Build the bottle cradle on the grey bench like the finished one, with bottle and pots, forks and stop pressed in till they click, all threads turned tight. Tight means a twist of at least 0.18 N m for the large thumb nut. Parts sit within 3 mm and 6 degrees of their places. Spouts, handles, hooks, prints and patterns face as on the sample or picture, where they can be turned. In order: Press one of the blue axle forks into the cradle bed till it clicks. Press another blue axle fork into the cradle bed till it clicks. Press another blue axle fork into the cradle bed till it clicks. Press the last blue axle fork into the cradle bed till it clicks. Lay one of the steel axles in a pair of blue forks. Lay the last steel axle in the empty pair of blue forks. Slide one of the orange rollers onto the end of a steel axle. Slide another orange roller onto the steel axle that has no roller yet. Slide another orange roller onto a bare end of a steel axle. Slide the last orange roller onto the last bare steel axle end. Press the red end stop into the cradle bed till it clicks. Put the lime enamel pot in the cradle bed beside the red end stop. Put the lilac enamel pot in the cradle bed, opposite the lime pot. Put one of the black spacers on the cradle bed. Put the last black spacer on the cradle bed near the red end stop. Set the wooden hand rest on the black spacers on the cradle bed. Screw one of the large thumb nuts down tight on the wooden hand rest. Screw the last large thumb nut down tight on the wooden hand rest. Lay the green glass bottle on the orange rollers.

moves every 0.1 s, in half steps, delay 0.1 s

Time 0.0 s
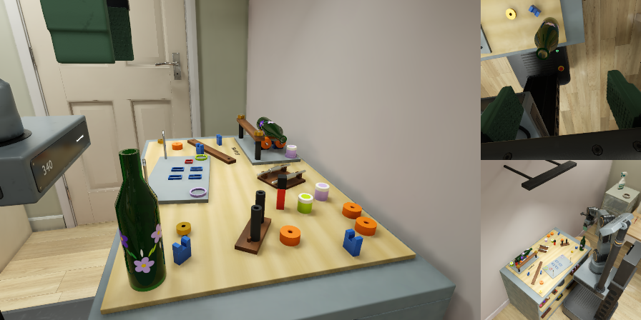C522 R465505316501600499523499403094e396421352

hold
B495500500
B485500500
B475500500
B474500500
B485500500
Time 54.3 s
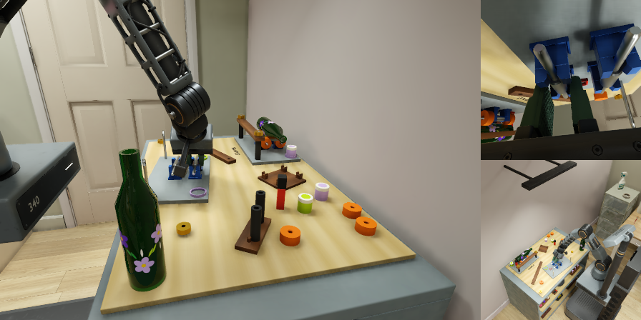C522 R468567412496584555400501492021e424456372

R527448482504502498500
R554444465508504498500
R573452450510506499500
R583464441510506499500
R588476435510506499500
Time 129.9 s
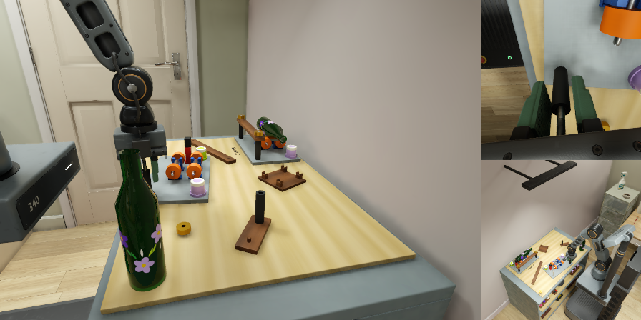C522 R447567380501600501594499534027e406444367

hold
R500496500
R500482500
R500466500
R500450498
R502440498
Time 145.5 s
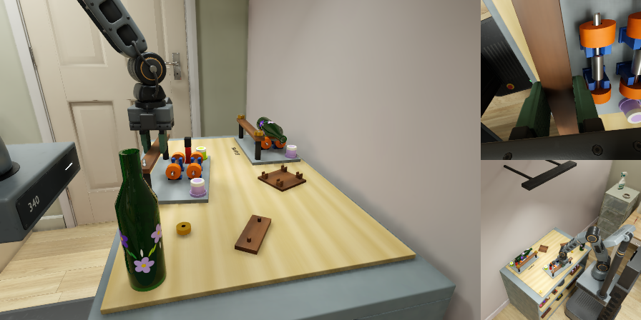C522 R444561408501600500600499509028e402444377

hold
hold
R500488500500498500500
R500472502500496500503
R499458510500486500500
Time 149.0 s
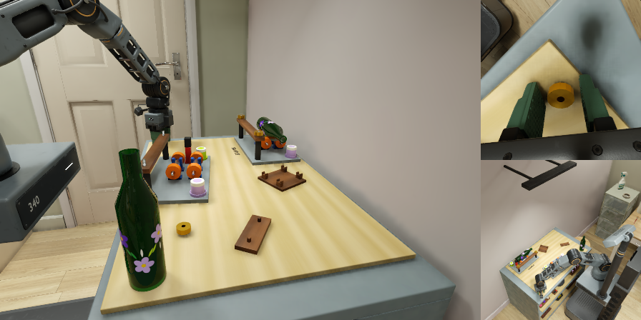C522 R426579481500600500529500596041e400477420

hold
R500500500500500500500
hold
hold
hold
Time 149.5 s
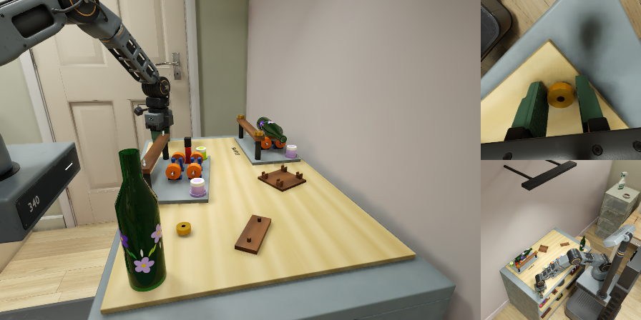C522 R426579482500600501529499596027e400477420

hold
hold
R500496500500500500493
R500482498500496500500
R502462494500490500500
R505442484500480498500
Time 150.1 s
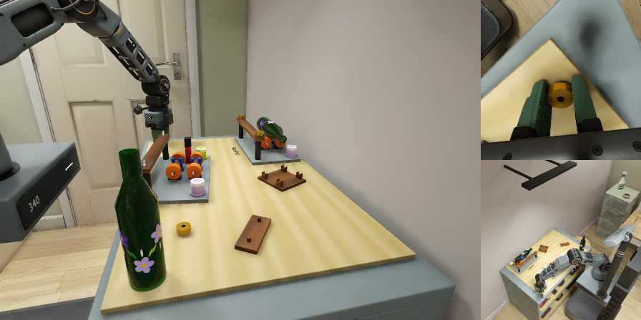C522 R426576481500600501527499596026e400476420

R511432473500470498504
R516428459500464500500
R521430445498462500500
R526440432498462500500
R530450424500462500500
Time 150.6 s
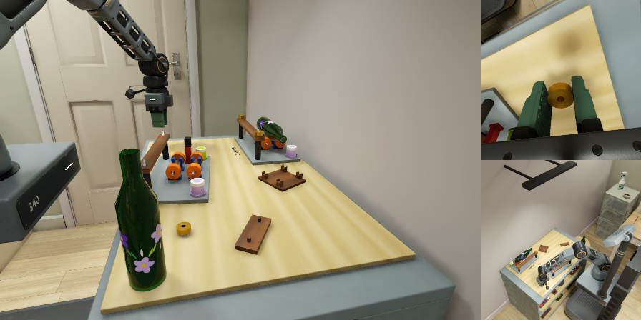C522 R429559471501600501499499600026e398463410

R532462420500462500500
R531468418498462500500
R531478418498462500500
R531486418500462500500
R528494424500464500500
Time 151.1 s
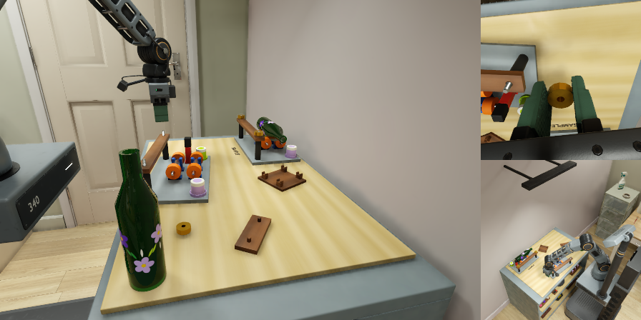C522 R437551450501600501465499594026e399451395

R522500433498466500500
R515504449498472500500
R510504465500480500500
R505502484500488500500
R502500494500492500500
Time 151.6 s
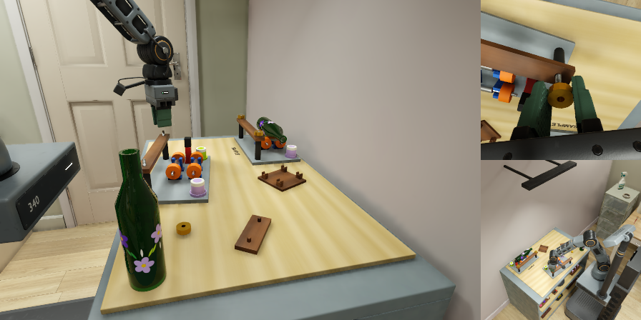C522 R442551436501600501443500582026e399447387

hold
R500500500500498500500
hold
hold
R500506500
R500514502
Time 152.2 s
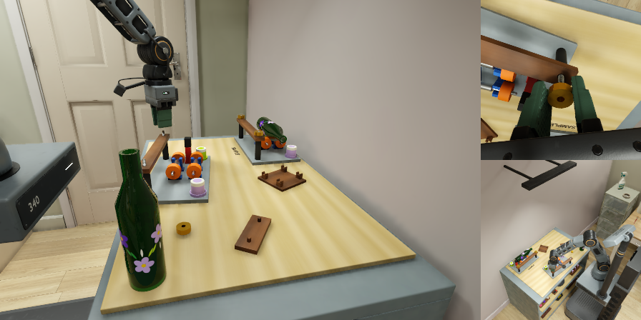C522 R442551436501600501441500580026e399447387

R500518502
R500516500
R502514500
R502514500
R500514500
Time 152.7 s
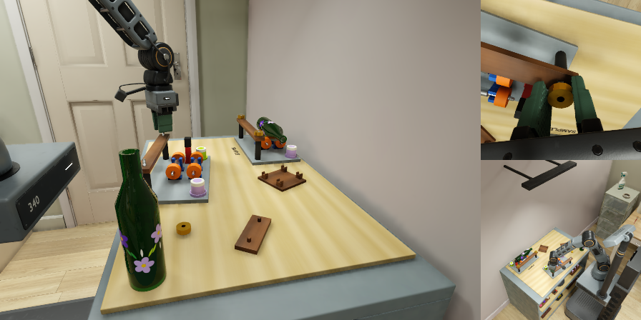C522 R442555436501600501441500580026e401448389

R500512500500508500500
R500506500500546500500
R500506500500588500500
R500506500500608500500
R500506500500616500500
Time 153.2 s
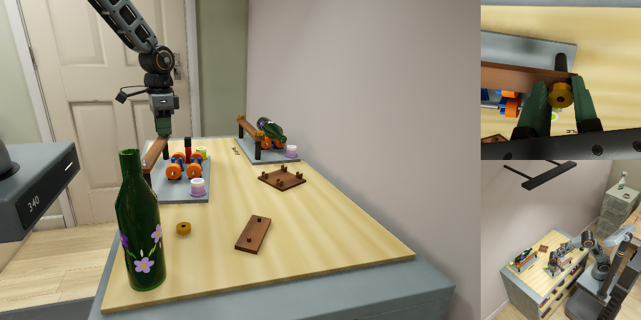C522 R442557436501600501467500595026e401449390

R500506500500616500500
R500506500500616500500
R500506502500614500500
R500506502500614500500
R500506502500616500500
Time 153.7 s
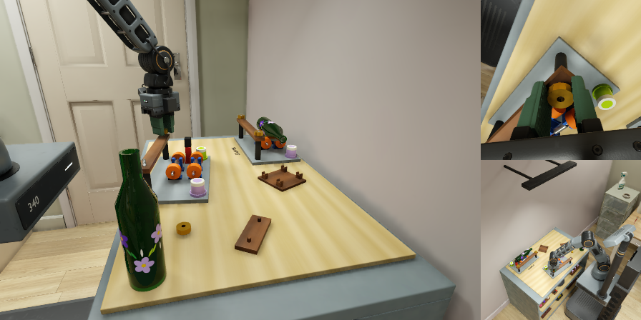C522 R442557436501600500564499577026e401449390

R500506502500616500500
R500506502500616500500
R500506502500614500500
R500506502500616500500
R502506502500616500500
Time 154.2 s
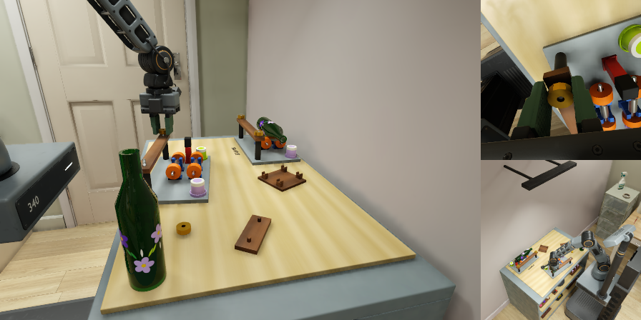C522 R442557436501600500599499485026e401449390

R502506502502616500500
R502506502502616500500
R502504502500616500500
R502504502500616500500
R502504502500616500500
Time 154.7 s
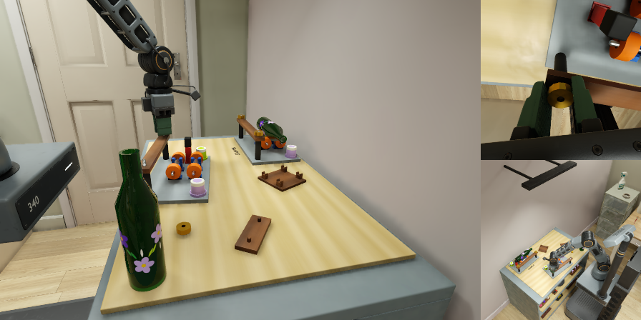C522 R442557436501600500529500404026e401449390

R502504502500614500500
R502504502500616500500
R502504500500616500500
R502504500500616500500
R502504500500616500500
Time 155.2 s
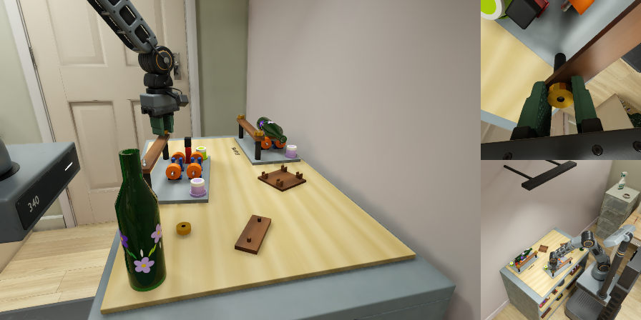C522 R442557436501600500441501419026e401449390

R502504500500616500500
R502504500500616500500
R502504500500616500500
R502504500500610500510
R502504500500582500506
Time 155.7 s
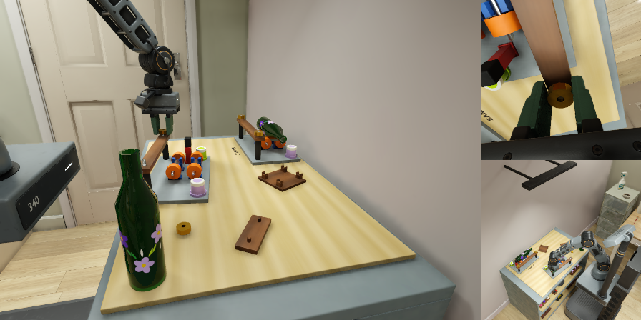C522 R442557436500600501400500508026e401449390

R500504500500548500500
R500504500500510500500
R500504500500480500500
R500502500500440500500
R500500500500408500500
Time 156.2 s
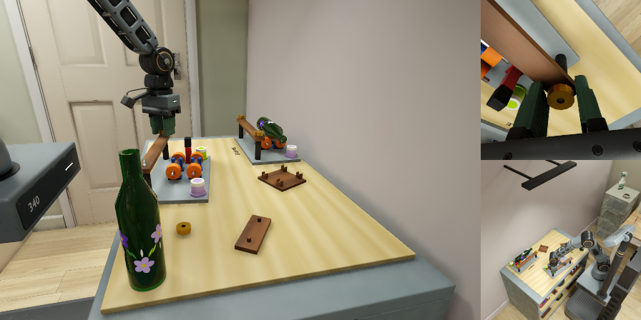C522 R442557436500600500406500535032e402449390

R500500500500392500500
R500498500500388500500
R500498498500388500500
R500500500500388500500
R502500500500388500500
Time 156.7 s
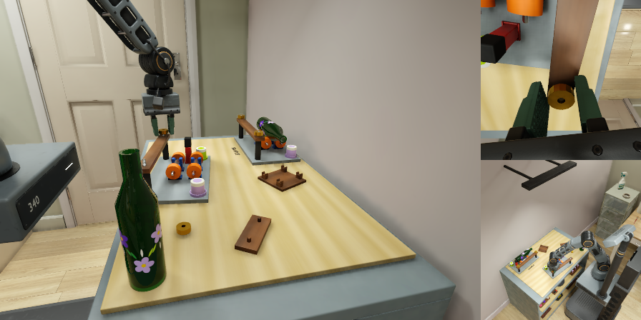C522 R442557436501600500413501451032e401449390

R500500500500388500500
R500500500500386500500
R500500500500386500500
R500500500500388500500
R500500498500388500500
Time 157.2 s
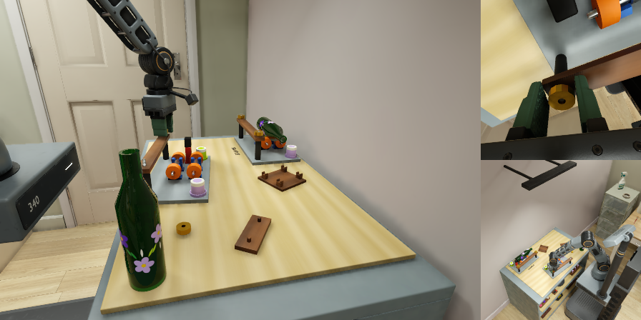C522 R442557436501600500496500400032e401449390

R500500500500388500500
R500500500500386500500
R500500500500388500500
R500500500500388500500
R500500500500388500500
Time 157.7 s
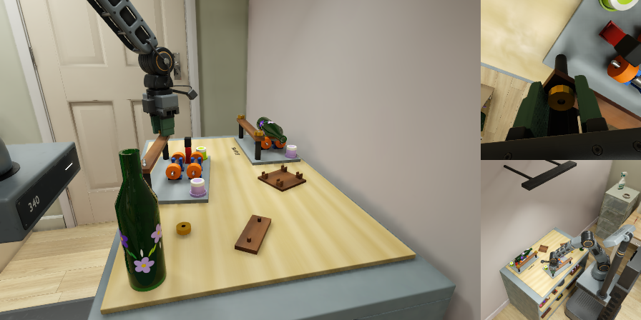C522 R442557436501600501582500443032e401449390

R500500500500386500500
R500500498500388500500
R500500500500388500500
R500500500500386500500
R500500500500388498500
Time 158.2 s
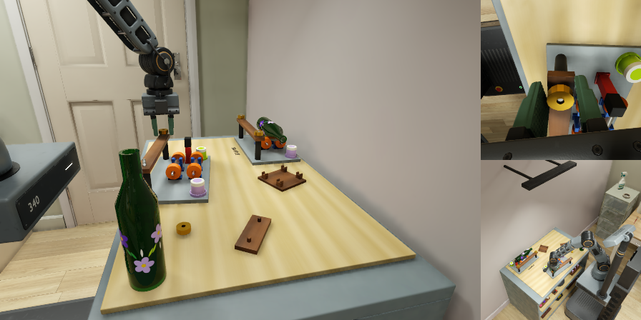C522 R442557436500600501592499540032e402449390

R500500500500388498500
R500500500500388500500
R500500500500388500500
R500500500500388500500
R500500500500388500500
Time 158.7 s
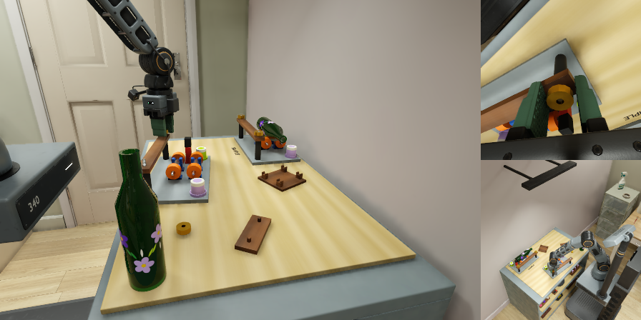C522 R442557436500600501515499599032e402449390

R500500500500394500488
R500500500500422500500
R500500500500458500500
R500500500500484500500
hold
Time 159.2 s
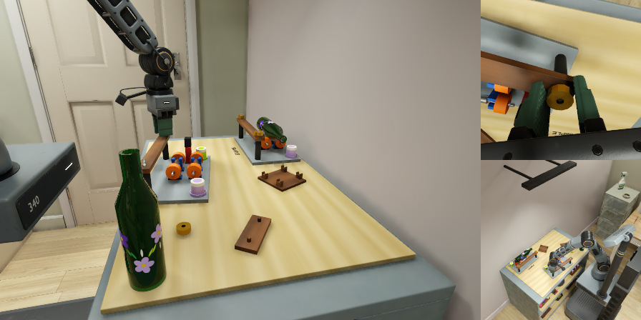C522 R442557436500600500442500582026e402449390

hold
R500500500500500500494
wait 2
R500500500500546500500
R500500500500592500500
R500500500500612500500
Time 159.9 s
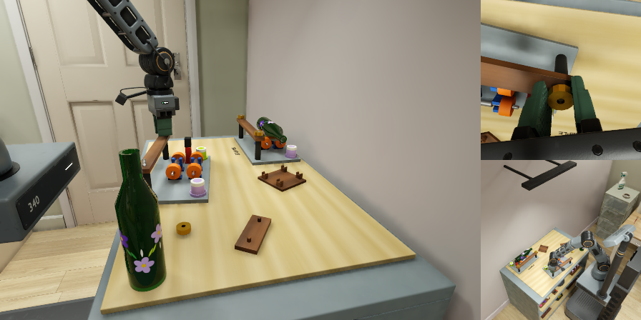C522 R442557436500600500459500591025e402449390

R500500500500614500500
R500500500500614500500
R500500500500614500500
R500500502500614500500
R500500502500614500500
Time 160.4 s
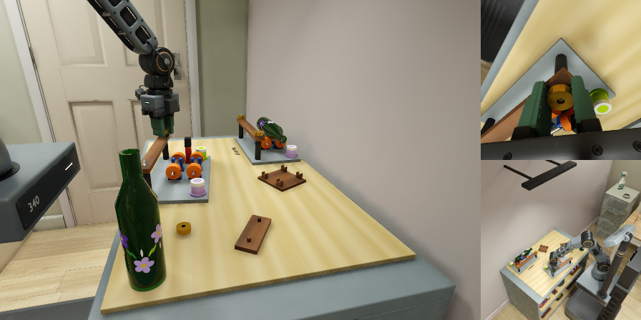C522 R442558436500600501557499583025e402449390

R500500502500614500500
R500498502500614500500
R500498502500614500500
R500498502500614500500
R500498502500614500500
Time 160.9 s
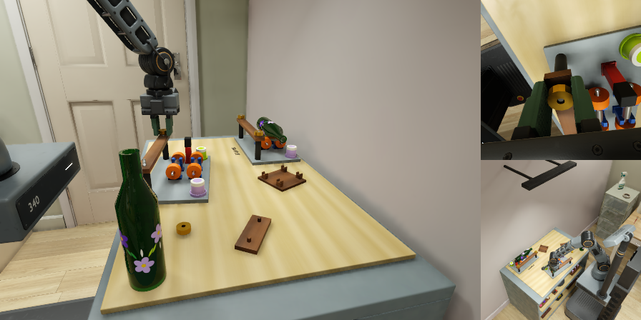C522 R442558436501600500600500495025e402449390

R502498502500616500500
R502498502500616500500
R502498502500612500500
R502498502500614500500
R502498502500614500500
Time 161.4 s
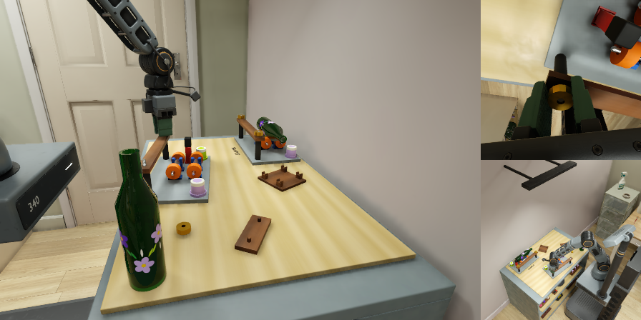C522 R442558436500600500538500408024e402450390

R500498500500614500500
R500498500500614500500
R500498500500614500500
R500498500500614500500
R500498500500614500500
